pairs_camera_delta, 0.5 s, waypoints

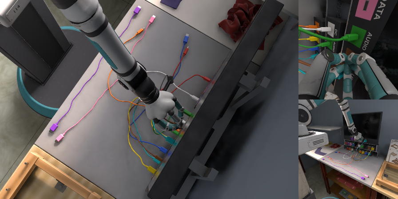R 93 83 1044, 57 61 56, 5 65 -76, 4, tips 0 -17 146, 5 -7 143, 5 3 144, -5 4 143, -15 0 145. Base. Camera 1274, 1 -22 -98

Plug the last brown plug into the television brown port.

position x=+2 y=+3 z=-5 rotation rx=-0.3 ry=+0.3 rz=+0.0 grip=+16 thumb thumb_x=+0 thumb_y=-7 thumb_z=+0 index index_x=+16 index_y=-2 index_z=+3 middle middle_x=+8 middle_y=+15 middle_z=+2 ring ring_x=-8 ring_y=+14 ring_z=+2 little little_x=-7 little_y=-6 little_z=+1 | base forward=+1 left=+0 turn_left=+0.0
